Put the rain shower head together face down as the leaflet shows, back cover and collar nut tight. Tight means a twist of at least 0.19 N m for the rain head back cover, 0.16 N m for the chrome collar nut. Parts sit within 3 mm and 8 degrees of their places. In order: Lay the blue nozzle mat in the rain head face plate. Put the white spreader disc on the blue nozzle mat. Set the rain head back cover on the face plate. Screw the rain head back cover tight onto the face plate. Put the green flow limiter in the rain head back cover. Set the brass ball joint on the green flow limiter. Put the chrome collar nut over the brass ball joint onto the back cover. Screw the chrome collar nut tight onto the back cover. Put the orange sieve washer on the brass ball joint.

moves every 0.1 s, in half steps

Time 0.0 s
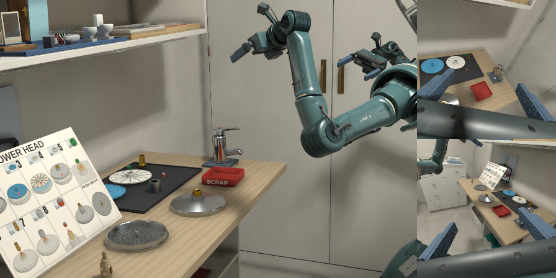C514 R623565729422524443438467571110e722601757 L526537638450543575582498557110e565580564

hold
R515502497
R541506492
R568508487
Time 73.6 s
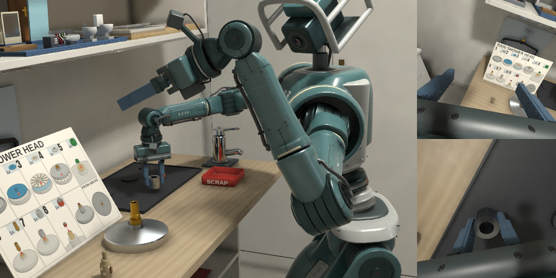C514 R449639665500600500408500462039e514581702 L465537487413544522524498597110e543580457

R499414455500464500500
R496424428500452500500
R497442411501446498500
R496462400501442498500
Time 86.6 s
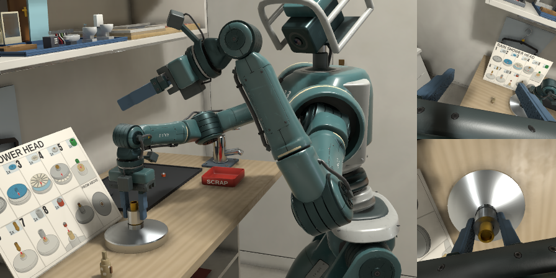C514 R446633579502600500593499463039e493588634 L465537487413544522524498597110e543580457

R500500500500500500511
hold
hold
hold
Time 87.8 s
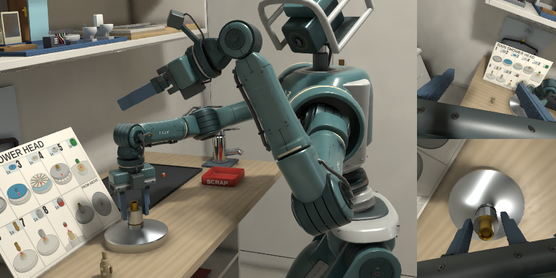C514 R446633579501600501581499558050e492585636 L465537487413543522524498597110e543580457

R499500502502386501500e497496503
R500500500502386501500
R501500498501386498500
R500500500501386498500
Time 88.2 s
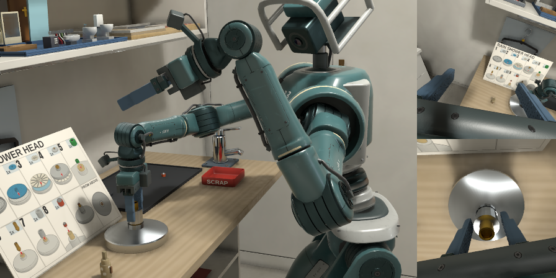C514 R445632579500600501511499599050e491583637 L465537487413543522524498597110e543580457

R498500499500386500500
R498500499502386501500
R500500500502386501500
R500500500500386500500
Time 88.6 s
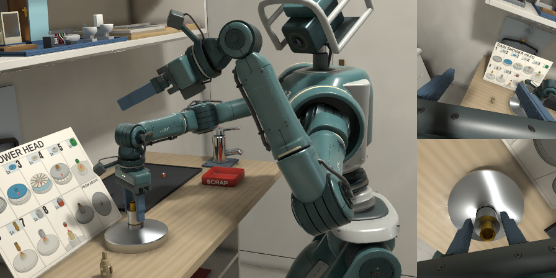C514 R445633578499600501433498574050e491581638 L465537487413543522524498597110e543580457

R500500500500386500500
R500502500500386500500
R500502500500386500500
R500502500502386501500e500500503
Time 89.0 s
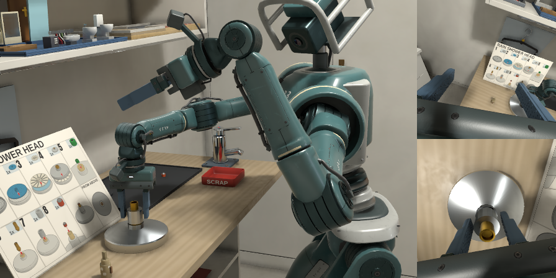C514 R445633578499600499400499510050e490579639 L465537487413543522524498597110e543580457

R500500500502386501500
R500500500503386500500
R500502500501388498500
R501502498500404500500
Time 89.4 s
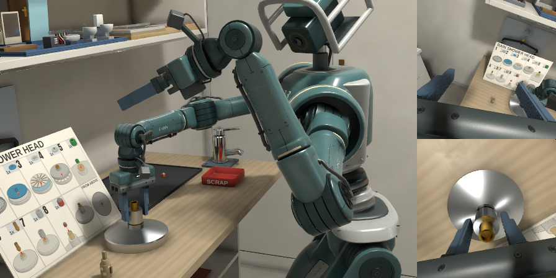C514 R445633578500600499434499425050e490578639 L465537487413543522524498597110e543580457

R500502500500426500460
R500500500500458500460
R500500500500486500460
R500500500500498500490
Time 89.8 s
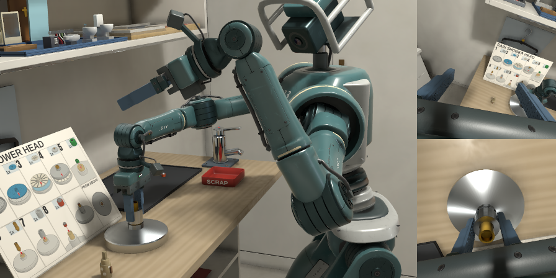C514 R445633578500600499464499407039e490578639 L465537487413544522524498597110e543580457

R500500500500506500490
R500502500500528500490
R500502500500556500500
R500504500500586500500
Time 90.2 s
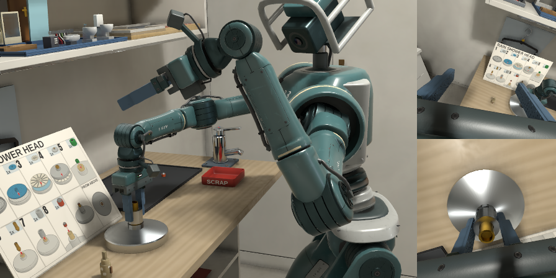C514 R445633578500600499445499416039e490578639 L465537487413543522524498597110e543580457

R500504500499604502500
R500502500497612500500e500514500
R500502500497614500500
R500502500499614502500
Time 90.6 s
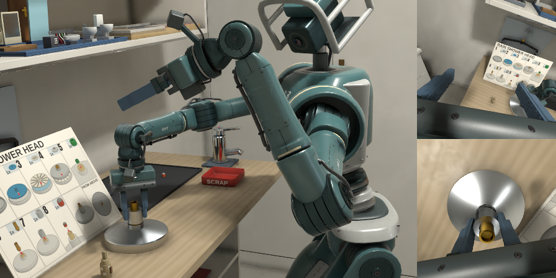C514 R445633578499600499404499471039e490580638 L465537487413544522524498597110e543580457

R500502500499614502500
R500502500499616502500
R500502500499614502500
R500502500499614502500
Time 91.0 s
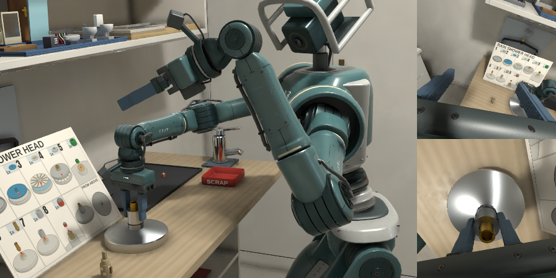C514 R445633579499600501420499561039e491581638 L465537487413543522524498597110e543580457

R500502500499614502500
R500502500499614502500e504518495
R500502500499614502500
R500502500499616502500
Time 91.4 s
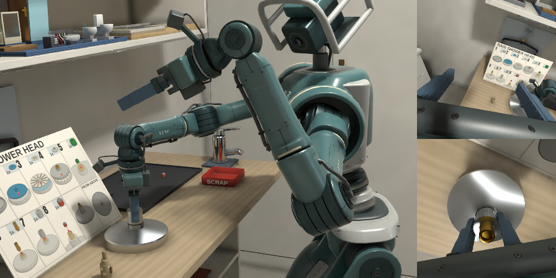C514 R445633579500600501492499600039e491583637 L465537487413544522524498597110e543580457

R500502500499616502500
R500502500499614502500
R500502500499614502500
R500502500497614500500
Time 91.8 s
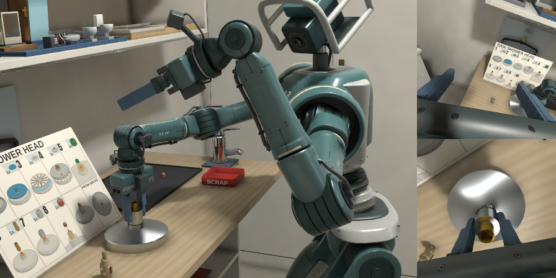C514 R445634579500600502570498572039e492585636 L465537487413543522524498597110e543580457

R500502500497614500500
R500500500497614500500
R500500500497612500500
R500500500499596502500
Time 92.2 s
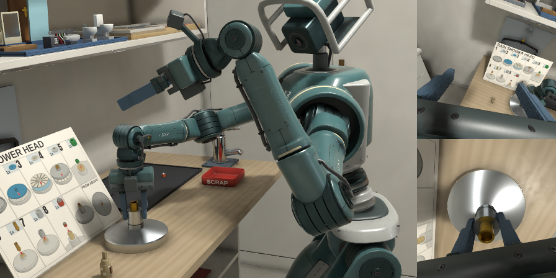C514 R445634579501600501600499497039e493587635 L465537487413543522524498597110e543580457

R500500500500574500500
R500500500500544500500
hold
hold
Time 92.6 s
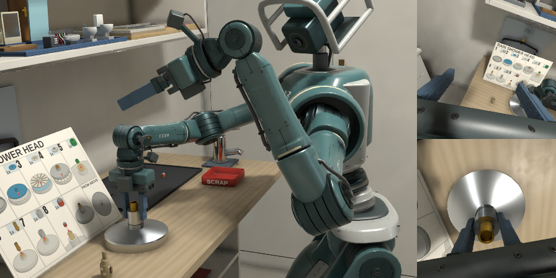C514 R446634579502600501593499462039e493588634 L465537487413543522524498597110e543580457

hold
R500500500499500502511
hold
hold
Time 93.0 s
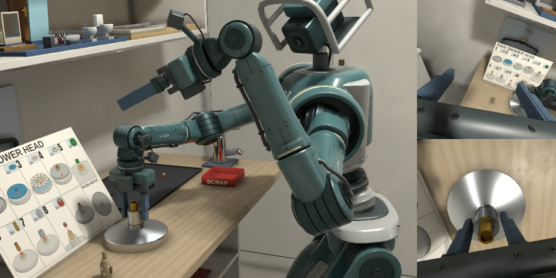C514 R446634579501600500592499462050e493589635 L465537487413543522524498597110e543580457

hold
R498498499500484500500
R500496500500458500500
R500494500500428500500
